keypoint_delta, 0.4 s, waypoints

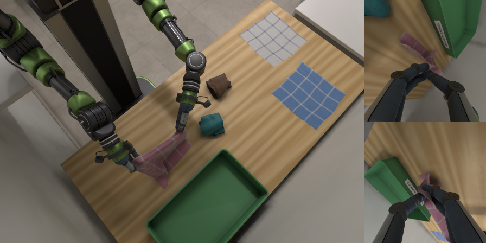R -159 806 117, 36 90 -26, -30 37 88, 0, tips 0 -2 146, 12 2 147, -12 5 147. L -1 807 263, -23 76 -61, -4 -64 -77, 0, tips 0 4 143, 12 -1 146, -12 -3 146. Base. Camera 1750, 1 94 33, 100 -1 0

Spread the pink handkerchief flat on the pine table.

R477531526500498496500499496t500526483i500479489m500480490 L473529524509503501510502501t500479488i500519489m500519489 B500500500
